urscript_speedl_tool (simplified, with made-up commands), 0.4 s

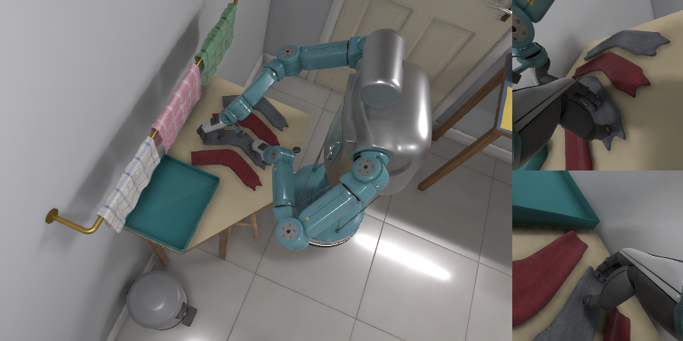R -46 1396 748, 0 100 1, -100 0 -6, 40, tips 15 19 124, 21 75 126, 4 74 125. L 148 1396 669, 0 100 0, 65 0 -76, 40, tips 15 -19 124, 21 -75 125, 4 -75 126. Base. Camera 2213, 9 91 40, 100 -10 0

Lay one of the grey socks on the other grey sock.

right: speedl(in_tool([0.000, -0.005, 0.007, -0.07, 0.02, 0.00]), a=5)
right: rq_move(184)
right: set_thumb([-0.001, 0.017, 0.000])
right: set_index([0.000, -0.022, 0.000])
right: set_middle([0.000, -0.021, 0.000])
left: speedl(in_tool([0.000, -0.005, 0.007, 0.03, 0.00, 0.00]), a=5)
left: rq_move(184)
left: set_thumb([0.000, -0.018, 0.000])
left: set_index([0.000, 0.021, 0.000])
left: set_middle([0.000, 0.025, 0.000])
set_base([0.000, 0.000, 0.000])
